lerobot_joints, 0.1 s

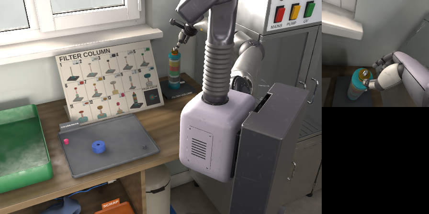R joints 152 84 37 75 73 61 -113, 504 -577 232, 38 17 -91, 40 -92 0, 23, tips 13 15 105, 13 64 105, 5 36 62, -8 34 55. Torso joints 774. Base. Camera -243 683 811, 47 -71 -53, -83 -55 -1
{"j1.pos": 151.6, "j2.pos": 84.5, "j3.pos": 37.3, "j4.pos": 75.1, "j5.pos": 72.6, "j6.pos": 60.6, "j7.pos": -113.4, "grip.pos": 28, "thumb_x.pos": 12.9, "thumb_y.pos": 14.8, "thumb_z.pos": 104.5, "index_x.pos": 12.9, "index_y.pos": 63.6, "index_z.pos": 105.5, "middle_x.pos": 5.4, "middle_y.pos": 36.3, "middle_z.pos": 62.1, "ring_x.pos": -8.3, "ring_y.pos": 33.5, "ring_z.pos": 55.5, "t1.pos": 774.3, "forward.pos": 0.0, "left.pos": 0.0, "turn_left.pos": 0.0}

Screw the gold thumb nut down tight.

{"j1.pos": 151.5, "j2.pos": 84.4, "j3.pos": 37.3, "j4.pos": 75.0, "j5.pos": 72.7, "j6.pos": 60.6, "j7.pos": -113.3, "grip.pos": 37, "thumb_x.pos": 12.9, "thumb_y.pos": 8.8, "thumb_z.pos": 105.5, "index_x.pos": 13.9, "index_y.pos": 71.6, "index_z.pos": 106.5, "middle_x.pos": 4.4, "middle_y.pos": 37.3, "middle_z.pos": 72.1, "ring_x.pos": -8.3, "ring_y.pos": 33.6, "ring_z.pos": 55.0, "t1.pos": 774.3, "forward.pos": 0.0, "left.pos": 0.1, "turn_left.pos": 0.0}
